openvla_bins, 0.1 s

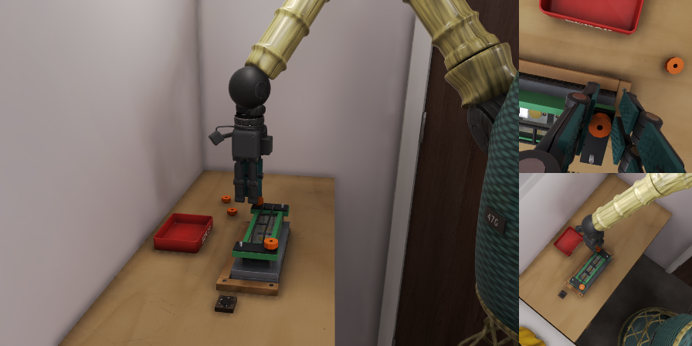R -24 42 1006, -2 94 33, 24 -32 92, 25. Camera 1364, 1 -94 -34

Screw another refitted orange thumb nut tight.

130 127 130 127 171 143 50
